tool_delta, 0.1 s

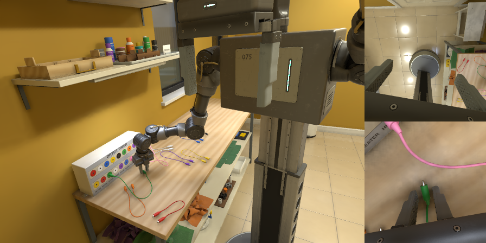R -281 697 1014, -12 98 17, 81 0 59, 27. L 51 76 290, 0 100 0, -73 0 69, 110. Base. Camera 717, -3 38 93, 100 8 0

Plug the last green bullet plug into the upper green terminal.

R499500506500500500500 L500499500500500500500
